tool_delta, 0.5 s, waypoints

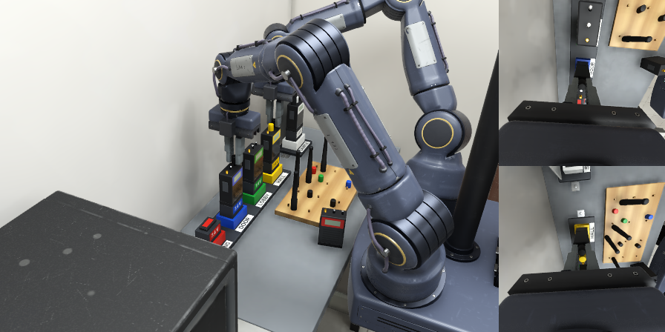R 71 582 1201, 0 100 0, 90 0 -44, 13. L -31 582 998, -1 100 0, 90 1 -44, 14. Base. Camera 763, 0 52 86, 100 -1 0

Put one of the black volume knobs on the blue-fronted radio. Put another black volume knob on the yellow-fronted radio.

R500500507500500500487 L500500508500500500486 B500500500
